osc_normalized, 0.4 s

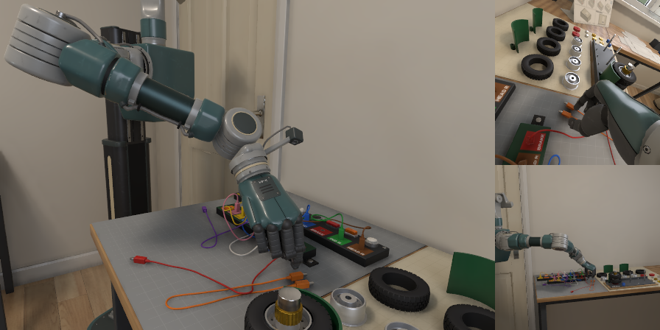R 637 -274 42, 14 18 -97, 78 -62 0, 8, tips 15 31 125, 16 63 125, 6 43 74, -10 41 66, -21 39 59. Base. Camera 810 -708 293, -50 84 -21, 86 52 3

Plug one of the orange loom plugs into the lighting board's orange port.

[0.020, 0.023, -0.103, 0.068, -0.061, 0.001, 0.85, 0.000, 0.000, 0.000, 0.000, 0.000, 0.000, 0.000, 0.000, 0.000, 0.000, 0.000, 0.000, 0.000, 0.000, 0.000, 0.000, 0.000, 0.000]
